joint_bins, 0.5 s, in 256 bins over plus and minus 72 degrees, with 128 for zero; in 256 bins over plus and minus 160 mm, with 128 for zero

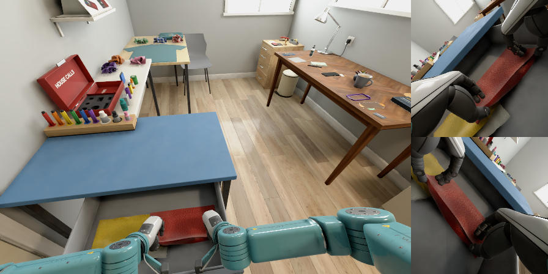R joints 43 30 -92 113 -1 -77 83, 354 -60 757, 0 -1 -100, 98 18 0, 20, tips 15 29 124, 21 64 126, 5 64 125. L joints 44 41 -92 121 0 -73 83, 353 114 773, 0 0 -100, -98 18 0, 21, tips 15 -29 124, 21 -65 125, 4 -65 125. Torso joints 329. Base. Head -8 42. Camera 143 -12 1392, 73 -10 -67, -14 -99 0

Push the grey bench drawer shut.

126 129 127 131 125 125 129 54 128 128 128 128 128 128 128 128 128 125 129 127 131 125 125 129 55 128 128 128 128 128 128 128 128 128 128 128 128 128 128 128
